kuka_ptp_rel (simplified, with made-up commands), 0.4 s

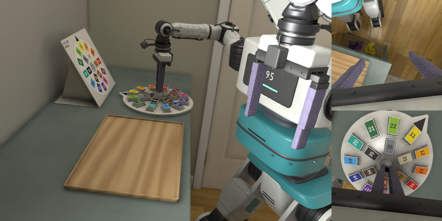R joints 85 118 -80 116 -86 93 6, 222 -552 66, 0 0 -100, -13 -99 0, 12. L joints 142 52 -100 113 -48 105 -116, 319 222 285, 0 0 -100, 0 100 0, 128. Torso joints 267. Base. Camera 760 633 551, -40 -82 -41, -91 40 8

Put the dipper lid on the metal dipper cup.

R: PTP_REL {A1 -0.06, A2 0.03, A3 0.34, A4 -0.14, A5 0.15, A6 0.26, A7 -0.15}
R: GRIP(28.9)
